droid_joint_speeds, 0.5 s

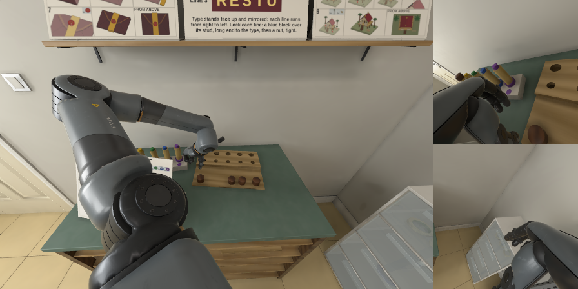R joints 74 83 -41 124 81 -89 59, 543 -205 431, 0 0 -100, 100 0 0, 96, tips 17 -13 122, 29 106 123, 6 107 125, -18 107 121. L joints 63 119 -88 117 -114 79 -57, 336 533 134, 0 1 -100, 20 -98 -1, 45, tips 17 -16 123, 26 -78 124, 6 -78 124, -13 -41 66. Torso joints 666. Base. Head 52 37. Camera 104 68 635, 49 63 -60, 79 -62 0

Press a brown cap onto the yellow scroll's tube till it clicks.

[0.00, 0.01, 0.00, 0.00, 0.00, 0.00, 0.00, 0.00, 0.000, 0.000, 0.000, 0.000, 0.000, 0.000, 0.000, 0.000, 0.000, 0.000, 0.000, 0.000, -0.13, -0.29, -0.06, -0.08, -0.15, -0.09, 0.27, 0.53, 0.000, 0.000, 0.000, 0.000, 0.000, 0.000, 0.000, 0.000, 0.000, 0.000, 0.000, 0.000, 0.000, 0.000, 0.000, 0.000, 0.00, 0.00]
